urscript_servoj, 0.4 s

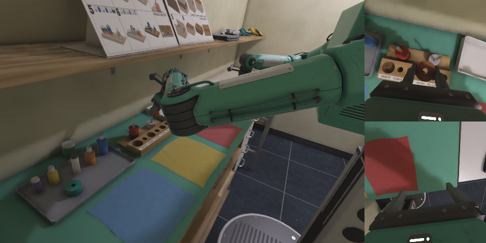R joints 30 67 -44 121 -113 90 -135, 446 -367 162, 0 0 -100, 0 -100 0, 110. L joints 64 20 -80 80 39 -72 -115, 728 62 135, 50 1 -87, 1 -100 0, 46. Torso joints 736. Base. Camera 237 743 546, 39 -79 -48, -86 -49 10
servoj([0.5204, 1.1714, -0.7601, 2.1095, -1.9695, 1.5791, -2.3624]) # right
rq_move(0) # right
servoj([1.1166, 0.3510, -1.4010, 1.4020, 0.6819, -1.2550, -2.0106]) # left
rq_move(149) # left
set_torso([0.736])
set_base([0.000, 0.000, 0.0000])

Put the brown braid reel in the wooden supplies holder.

servoj([1.1570, 0.2522, -1.3910, 1.2672, 0.7120, -1.2454, -2.0665]) # left
rq_move(172) # left
set_base([0.000, 0.000, -0.0003])
